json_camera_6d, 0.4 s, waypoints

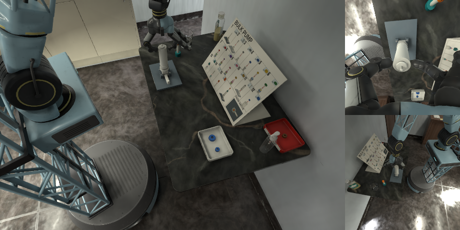R -47 -317 967, 3 55 83, 99 -14 5, 46, tips 0 -36 158, 30 124 157, 0 33 161, -30 124 157. Camera 1551, -4 -55 -83
{"arm": {"position": [-0.047, -0.317, 0.967], "rotation": [-0.150, -0.821, 0.551, 0.988, -0.145, 0.054], "gripper": 0.046, "thumb": [0.000, -0.036, 0.158], "index": [0.030, 0.124, 0.157], "middle": [0.000, 0.033, 0.161], "ring": [-0.030, 0.124, 0.157]}}

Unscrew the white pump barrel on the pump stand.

{"arm": {"position": [-0.046, -0.316, 0.965], "rotation": [0.630, -0.665, 0.401, 0.776, 0.511, -0.371], "gripper": 0.047, "thumb": [0.000, -0.036, 0.158], "index": [0.030, 0.125, 0.157], "middle": [0.000, 0.034, 0.160], "ring": [-0.030, 0.124, 0.157]}}
